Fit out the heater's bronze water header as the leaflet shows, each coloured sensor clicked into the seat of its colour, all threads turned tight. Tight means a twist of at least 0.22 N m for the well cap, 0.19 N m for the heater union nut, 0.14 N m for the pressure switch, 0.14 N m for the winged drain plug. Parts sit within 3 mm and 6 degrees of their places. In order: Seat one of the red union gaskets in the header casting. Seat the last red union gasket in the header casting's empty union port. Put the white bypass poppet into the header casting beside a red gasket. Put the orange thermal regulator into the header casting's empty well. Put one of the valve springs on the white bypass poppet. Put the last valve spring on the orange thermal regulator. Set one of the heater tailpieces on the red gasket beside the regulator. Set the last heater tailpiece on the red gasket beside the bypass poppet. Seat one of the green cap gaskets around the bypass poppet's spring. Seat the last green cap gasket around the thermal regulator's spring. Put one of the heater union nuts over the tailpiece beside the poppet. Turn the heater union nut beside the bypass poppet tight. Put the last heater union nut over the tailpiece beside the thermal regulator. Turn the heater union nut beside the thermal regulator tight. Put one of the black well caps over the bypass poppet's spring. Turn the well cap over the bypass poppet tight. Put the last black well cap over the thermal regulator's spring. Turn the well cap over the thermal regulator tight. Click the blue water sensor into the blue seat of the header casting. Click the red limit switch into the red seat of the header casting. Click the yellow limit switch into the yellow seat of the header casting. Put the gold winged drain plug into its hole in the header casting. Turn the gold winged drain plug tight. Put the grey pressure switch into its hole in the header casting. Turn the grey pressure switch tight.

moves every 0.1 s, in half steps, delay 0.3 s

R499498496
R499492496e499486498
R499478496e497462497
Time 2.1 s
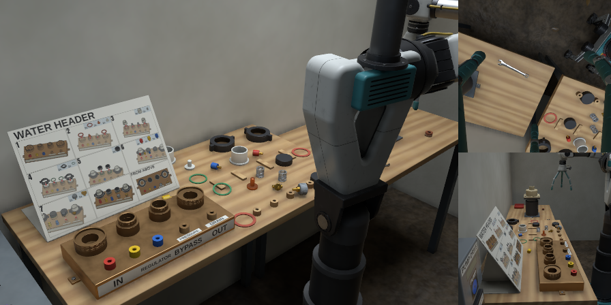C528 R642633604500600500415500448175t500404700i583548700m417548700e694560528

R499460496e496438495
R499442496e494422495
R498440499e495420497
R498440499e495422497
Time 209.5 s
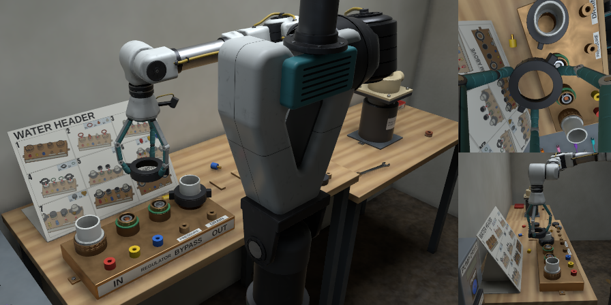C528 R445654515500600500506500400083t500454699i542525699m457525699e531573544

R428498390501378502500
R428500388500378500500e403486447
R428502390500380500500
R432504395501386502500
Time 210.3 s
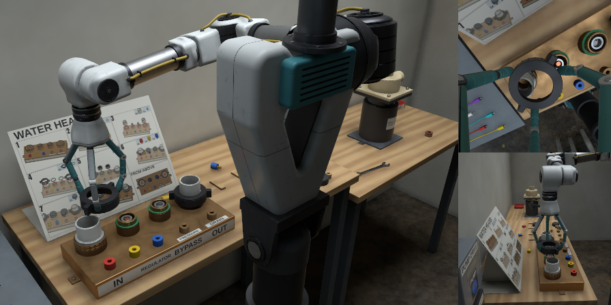C528 R422655481500600500598500482083t500454699i542525699m457525699e500570527

R495512489
hold
hold
hold
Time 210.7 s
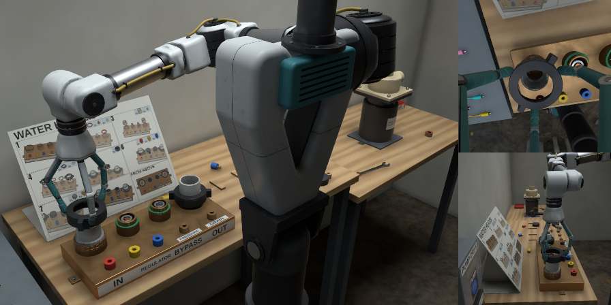C528 R418659475500600499600500502083t500454699i542525699m457525699e496572523

R501512496
R500526494
R500542494502498499500
R499550496
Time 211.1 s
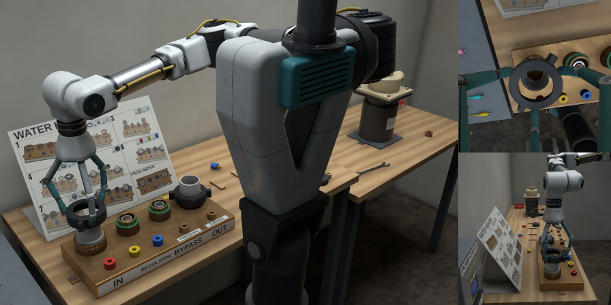C528 R418659475500600499600500502083t500454699i542525699m457525699e496573523

R499554496
R499552498501500502500
R501546498
R501538498
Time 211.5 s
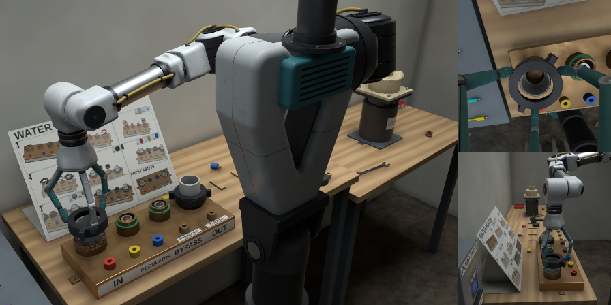C528 R418667475500600500600500503083t500454699i542525699m457525699e495577521

R499522498
hold
Rt499516498i478489497m523486496
hold
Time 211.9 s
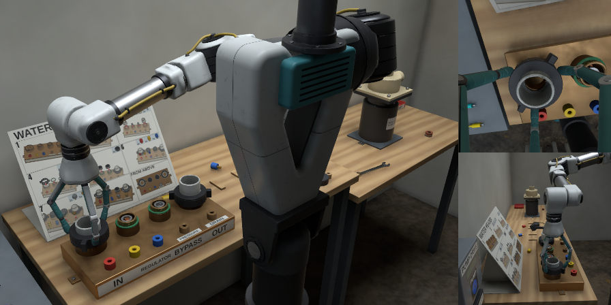C528 R418674475500600500600500503083t500454699i542525699m457525699e496581520

hold
R501502498500546500500t499515498i480489497m521487497
R501502498500592500500e506518498
R502504499500628500500t499514498i481490497m520488497
R502502499500642500500t499514499i481491498
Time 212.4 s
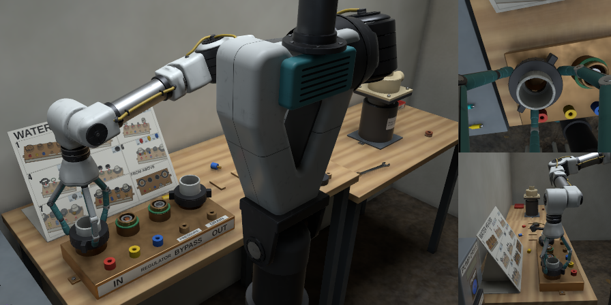C528 R418674475500600500600500502083t500454699i542525699m457525699e496581520

R502504499501646502500t499513499i482491498m519488497
R504502499501648502500t499513499
R503504497501648502500e515540494
R503502497498648501500
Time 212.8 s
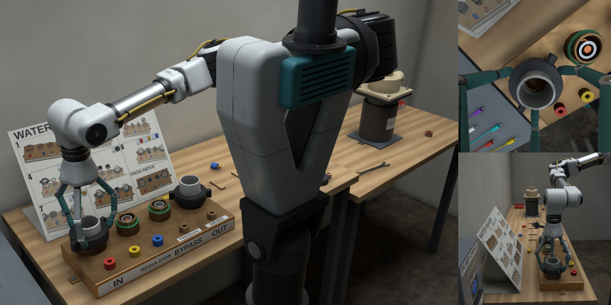C528 R418674475500600500580500440084t500454699i542525699m457525699e497586520

R503502497498648501500
R501504498500648500500
R503502497500648500500
R503504495501648502500t499513498i482493498m518488497
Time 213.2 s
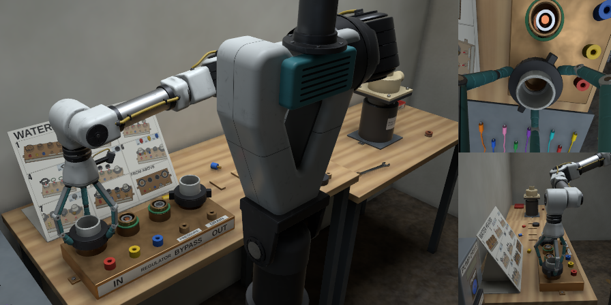C528 R419674476499600500511500401084t500453699i542525699m457525699e500592519

R501504496501648502500e513546480
R501502496500648500500
R501502496500648500500
R501502496500650500500
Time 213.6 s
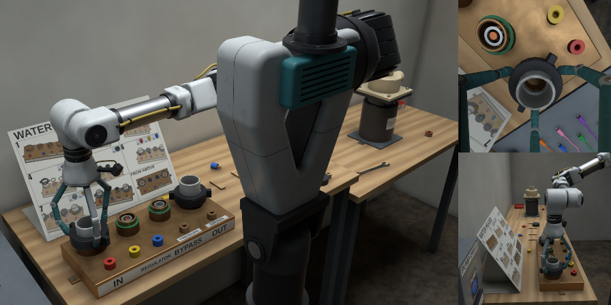C528 R419674475499600500435499424084t500453699i542525699m457525699e502600516

R501502496500650500500
R499502496500648500500e507550460
R499502496502648499500
R499502496502648499500
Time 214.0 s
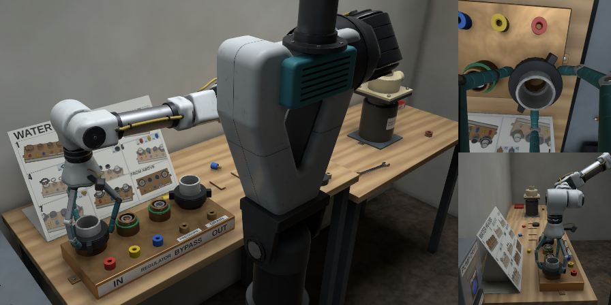C528 R419674475499600500400499495084t500454699i542525699m457525699e504608511

R497502497500648500500
R497502497500648500500e505548444
R498502499500648500500
R498502499500650500500e503540445
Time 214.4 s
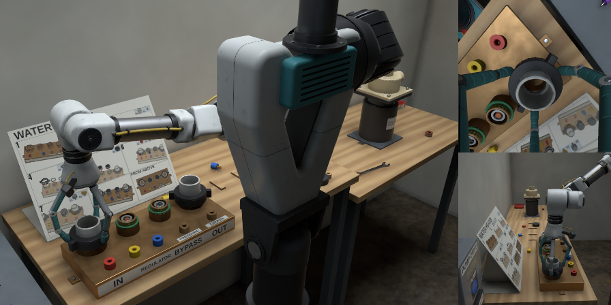C528 R419674475500600501422499562084t500454699i542525699m457525699e504614505

R499502498500650500500e502530458
R499502498500642500500t499513499i484491498
R499502498500602500500e500516471
R499502498500558500500
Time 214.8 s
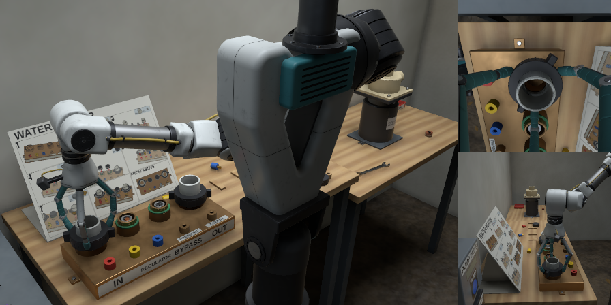C528 R418674474500600500502500600084t500454699i541526699m456525699e505623494

hold
hold
hold
hold
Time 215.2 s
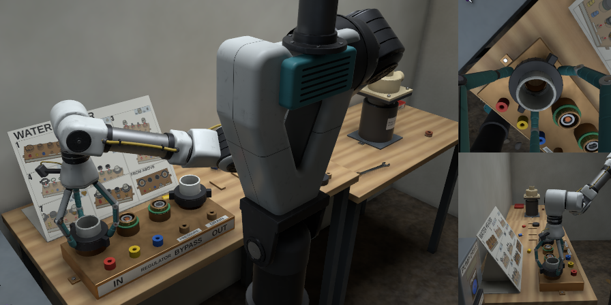C528 R418675475500600500553500585084t500454699i542525699m457525699e505625491

Rt500506499i492496499m509494499
R501496498t500499500i500500501m500500501
R502482499i501500500m499500500
R504468501500494500500t500499500i501501500m499501500
R502460501500452500500t500498500i501501500m498501500e491470542
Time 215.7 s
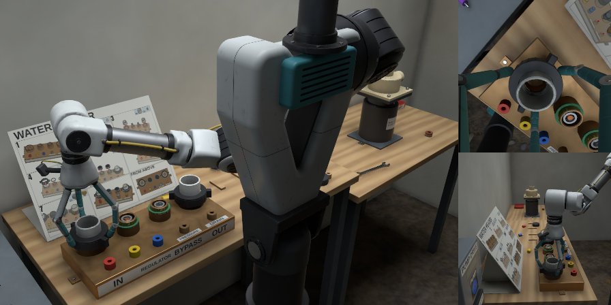C528 R418675475500600500554500584085t500453699i543526699m456526699e505625491

R499464498500406500500t500498500i502501500e487422600
R500478500500368500500t500495500i503501500m498501500e485390627
R502494501499354498500m499500500e486394610
R506502500499348498500t500497501i501500500
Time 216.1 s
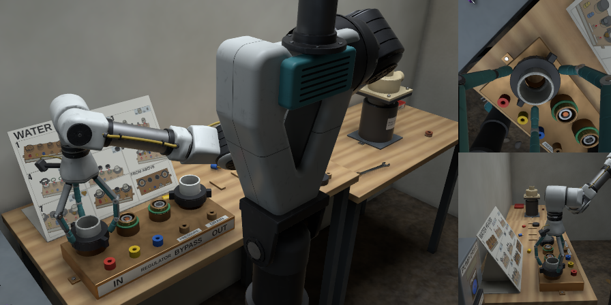C528 R418670475499600501536500593090t500450699i545527700m454527699e504621496

R505502496499346498500
R501498496499346498500e491442540
R499498498499346498500
R499498498499346498500
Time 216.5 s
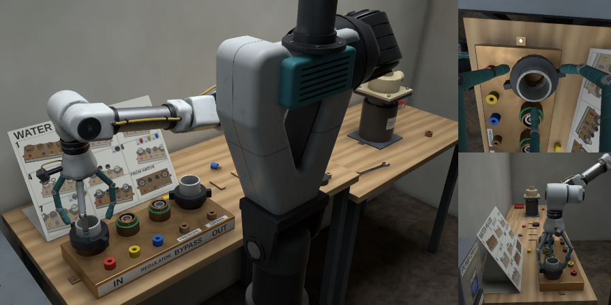C528 R419669475499600501455499589095t500446700i547527700m453527699e502606511

R499500498500346500500
R499498498500344500500e490448524
R499498498500344500500e492460517
R499498498499344498500
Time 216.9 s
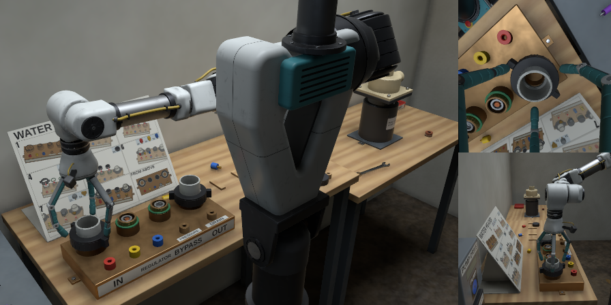C528 R419669475500600501403500524095t500446700i547527700m453527699e501597516

R501500498499346498500
R501498498501346498500
R499498498500346500500
R501498496500344500500
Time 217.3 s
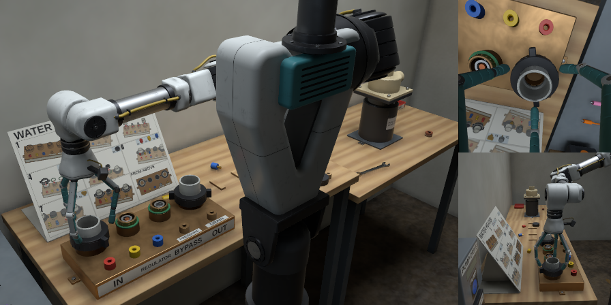C528 R419669475500600500419500441095t500446700i547527700m453527699e499591519

R499498496500344500500
R501498498502344499500
R499498498500346500500e490460507
R499498498500346500500
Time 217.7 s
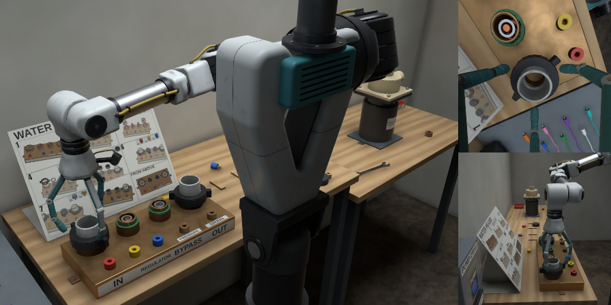C528 R419669475500600500492500400095t500446700i547527700m453527699e498585520

R499498498500346500500
R499502496502344499500
R501508496502350499500
R499520496500374500500
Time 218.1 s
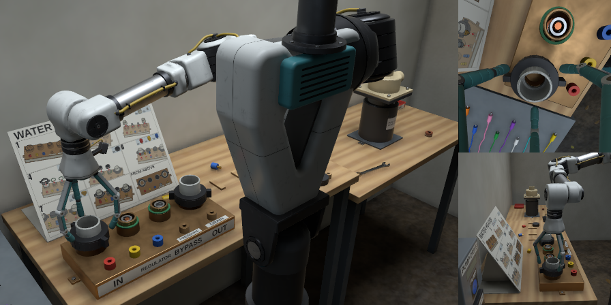C528 R419669475499600500571500429095t500446700i547527700m453527699e496579521

R501530498500408500500
R499526498500446500500
R499516498
hold
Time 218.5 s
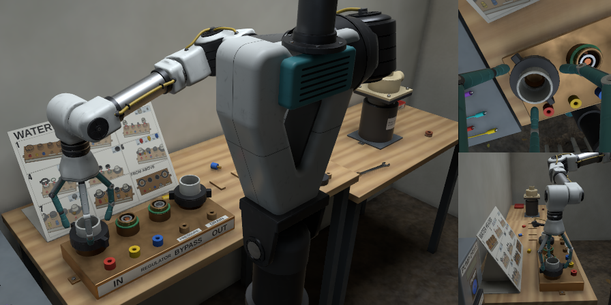C528 R419671475500600500599500490095t500446700i547527700m453527699e495577521

hold
hold
hold
R501498498500502500500t500505500i496497500m504497500
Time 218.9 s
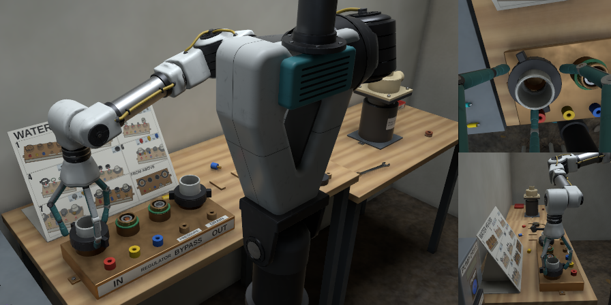C528 R418674475500600500600500507095t500446700i547527700m453527699e495577521

R501498498500506500500
R501498498500512500500t500505500i496498500m504498500
R501498498500524500500t500500499i496498500m505498500e498500499
R501500496500562500500i499500500m501500500
R501500496502602499500t500506499i493496499m507495499
R501500496500634500500t500512499i485493498m514491498
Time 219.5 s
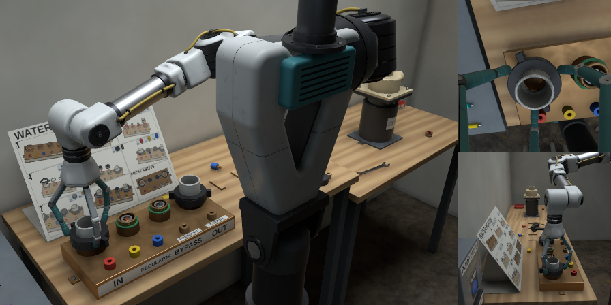C528 R419674475499600500600501503087t500450700i544525700m457525699e495578521

R501498498502648499500t500516498i480490497m518489497
R501498498500652500500t500515499e507530496
R501498496502654499500m518489498
R501498496500654500500
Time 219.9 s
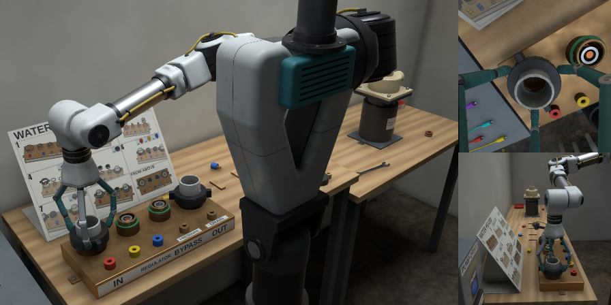C528 R419674475500600500587500450084t500451699i542523699m458525699e496582520

R501498496500656500500
R501498498500656500500
R501498498502656499500
R501500498502654499500i483490498m520490498e509540487
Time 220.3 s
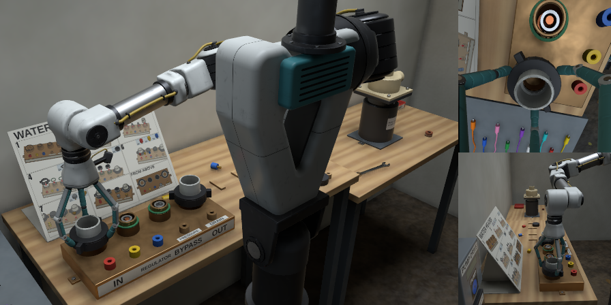C528 R419674475500600500519500402084t500451699i542523699m458524699e498587519

R501500496502654499500
R501498498500654500500
R501500498500656500500
R501500496500656500500
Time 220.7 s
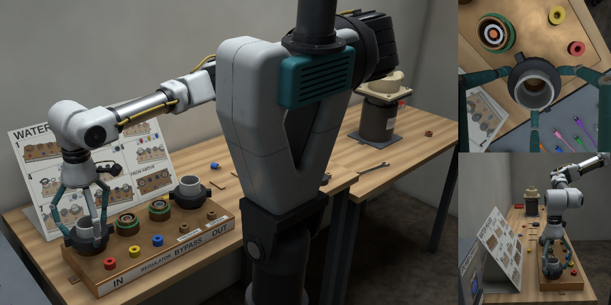C528 R419674475501600500446501416084t500452699i541524699m458525699e499593518

R501500496500656500500t500512499i481489497m518488497e512546476
R501500496500654500500
R501498496500654500500
R501500496500654500500
